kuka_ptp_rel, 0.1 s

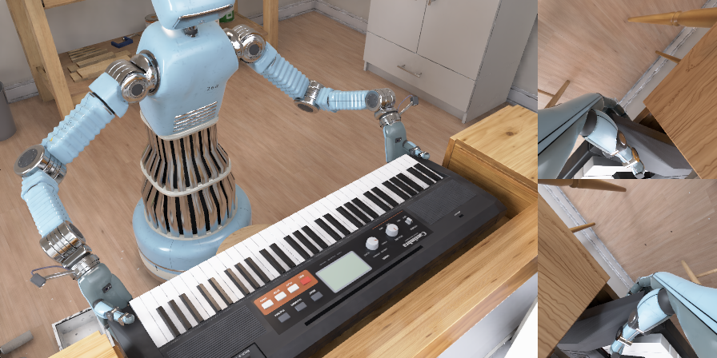R joints 21 67 9 85 88 -41 152, 695 -469 687, 93 26 25, 24 6 -97, 73, tips 16 46 129, 25 135 127, 7 135 127, -11 137 122, -27 132 106. L joints 27 43 23 99 56 -60 163, 697 412 686, 95 -20 25, -25 5 97, 70, tips 16 -48 130, 25 -134 127, 7 -134 128, -12 -136 122, -28 -131 107. Torso joints 122. Camera 1298 -571 1559, -61 45 -65, 59 80 -1

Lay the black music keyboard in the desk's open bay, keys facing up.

R: PTP_REL {A1 -0.28, A2 -0.07, A3 0.02, A4 0.30, A5 -0.22, A6 0.15, A7 0.21}
R: GRIP(87.2)
R: SET_thumb({thumb_x 0.2, thumb_y -5.9, thumb_z 0.0})
R: SET_index({index_x 0.0, index_y 8.3, index_z 0.2})
R: SET_middle({middle_x 0.0, middle_y 8.1, middle_z 0.1})
R: SET_ring({ring_x 0.0, ring_y 4.0, ring_z -0.8})
R: SET_little({little_x 0.1, little_y 11.0, little_z 0.0})
L: PTP_REL {A1 -0.10, A2 -0.45, A3 0.18, A4 0.14, A5 -0.21, A6 -0.13, A7 -0.23}
L: GRIP(89.4)
L: SET_thumb({thumb_x 0.2, thumb_y 9.2, thumb_z 0.3})
L: SET_index({index_x 0.0, index_y -13.4, index_z 0.0})
L: SET_middle({middle_x 0.0, middle_y -13.2, middle_z 0.1})
L: SET_ring({ring_x 0.0, ring_y -8.1, ring_z -1.0})
L: SET_little({little_x 0.0, little_y -14.0, little_z 0.4})
